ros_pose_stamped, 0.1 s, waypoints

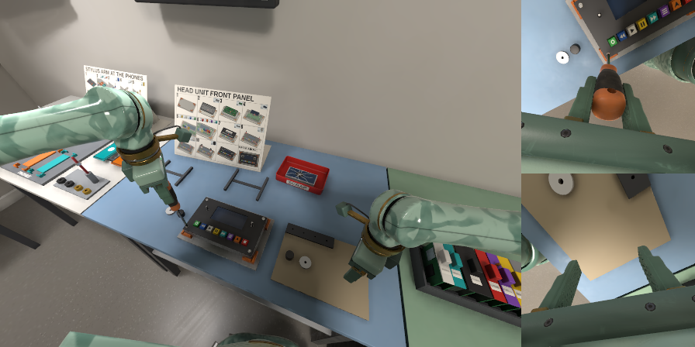R 318 -208 97, -1 -1 -100, 83 -56 -1, 73. L 395 262 212, 0 0 -100, -85 -53 0, 31. Base. Camera 139 7 573, 69 7 -72, 10 -100 0
right_pose: {position: {x: 0.3175, y: -0.2075, z: 0.0966}, orientation: {x: 0.884, y: 0.467, z: -0.007, w: 0.001}}
right_gripper: {position: 0.0732}
left_pose: {position: {x: 0.3950, y: 0.2623, z: 0.2119}, orientation: {x: 0.874, y: -0.486, z: 0.001, w: 0.002}}
left_gripper: {position: 0.0310}
base: {forward: 0.0000, left: 0.0000, turn_left: 0.000}

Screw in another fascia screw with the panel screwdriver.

right_pose: {position: {x: 0.3184, y: -0.2072, z: 0.0967}, orientation: {x: 0.884, y: 0.467, z: -0.004, w: 0.002}}
left_pose: {position: {x: 0.3955, y: 0.2621, z: 0.2176}, orientation: {x: 0.915, y: -0.403, z: 0.002, w: 0.002}}
left_gripper: {position: 0.0000}
base: {forward: 0.0003, left: 0.0000, turn_left: 0.000}
